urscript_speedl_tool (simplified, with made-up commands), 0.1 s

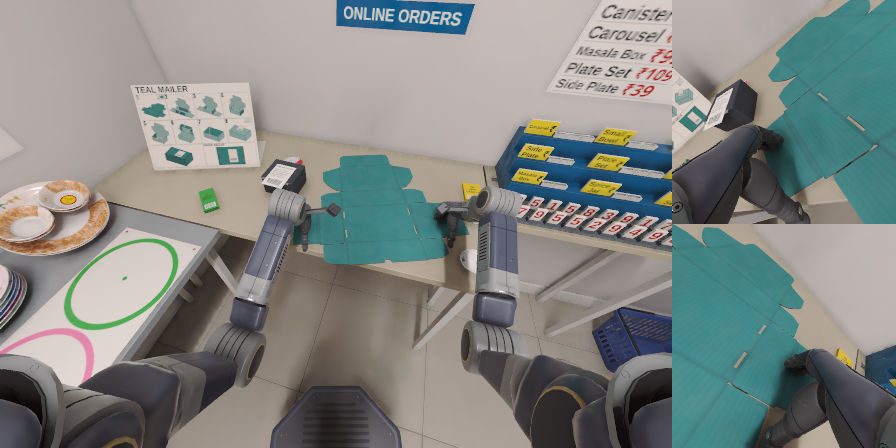R 338 599 476, 1 100 -8, -2 8 100, 96, tips 15 -12 123, 21 106 124, 3 109 125, -13 107 122, -28 104 102. L -93 597 463, 0 100 -9, 3 -9 -100, 96, tips 15 12 123, 21 -106 124, 4 -107 125, -13 -107 122, -28 -104 102. Base. Head 0 50. Camera 1470, 0 77 64, 100 0 0

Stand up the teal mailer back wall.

right: speedl(in_tool([0.079, -0.066, 0.007, 0.00, 0.01, 0.10]), a=5)
right: rq_move(0)
right: set_thumb([0.000, 0.000, 0.000])
right: set_index([0.000, 0.000, 0.000])
right: set_middle([0.000, 0.000, 0.000])
right: set_ring([0.000, 0.000, 0.000])
right: set_little([0.000, 0.000, 0.000])
left: speedl(in_tool([-0.082, -0.007, 0.000, 0.01, -0.01, 0.11]), a=5)
left: rq_move(0)
left: set_thumb([0.000, 0.000, 0.000])
left: set_index([0.000, 0.000, 0.000])
left: set_middle([0.000, 0.000, 0.000])
left: set_ring([0.000, 0.000, 0.000])
left: set_little([0.000, 0.000, 0.000])
set_base([0.000, 0.000, 0.00])
set_head([0.00, 0.00])
